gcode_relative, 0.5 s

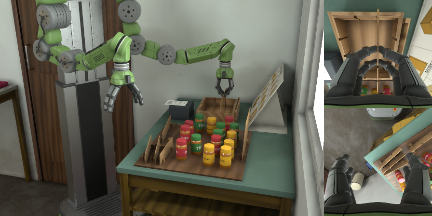R 452 -83 1021, 0 0 -100, 0 100 0, 126, tips 18 -74 147, 18 74 147, -18 74 147, -18 -74 147. L 381 594 918, -2 4 -100, 81 58 1, 0, tips 18 5 146, 18 -7 146, -18 -6 145, -18 6 145. Base. Camera 1670 -800 1502, -75 57 -33, 60 80 -2

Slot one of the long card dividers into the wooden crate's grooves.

T2 G91 G1 X0.5 Y-1.9 Z-23.5 A-1.2 B-1.0 C0.2 S0.0
